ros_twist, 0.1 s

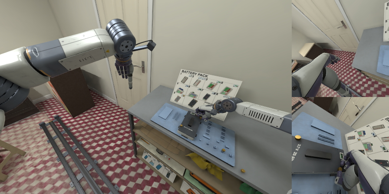R 506 -499 42, -1 0 -100, 97 23 -1, 8, tips 17 31 106, 18 63 107, 7 43 74, -10 40 66, -22 39 59. L 589 -40 341, 0 0 -100, -100 0 0, 96, tips 15 12 123, 21 -106 124, 4 -106 125, -13 -107 122, -28 -104 102. Base. Camera 135 -20 562, 79 -18 -58, -23 -97 0

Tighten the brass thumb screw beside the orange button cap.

right_twist: {linear: {x: 0.006, y: 0.004, z: -0.002}, angular: {x: 0.01, y: 0.03, z: 1.35}}
right_gripper: {position: 0.008}
right_thumb: {thumb_x: 0.000, thumb_y: 0.000, thumb_z: 0.000}
right_index: {index_x: 0.000, index_y: 0.000, index_z: 0.000}
right_middle: {middle_x: 0.000, middle_y: 0.000, middle_z: 0.000}
right_ring: {ring_x: 0.000, ring_y: 0.000, ring_z: 0.000}
right_little: {little_x: 0.000, little_y: 0.000, little_z: 0.000}
left_twist: {linear: {x: 0.000, y: 0.000, z: 0.000}, angular: {x: 0.00, y: 0.00, z: 0.00}}
left_gripper: {position: 0.096}
left_thumb: {thumb_x: 0.000, thumb_y: 0.000, thumb_z: 0.000}
left_index: {index_x: 0.000, index_y: 0.000, index_z: 0.000}
left_middle: {middle_x: 0.000, middle_y: 0.000, middle_z: 0.000}
left_ring: {ring_x: 0.000, ring_y: 0.000, ring_z: 0.000}
left_little: {little_x: 0.000, little_y: 0.000, little_z: 0.000}
cmd_vel: {linear: {x: 0.000, y: 0.000}, angular: {z: 0.00}}
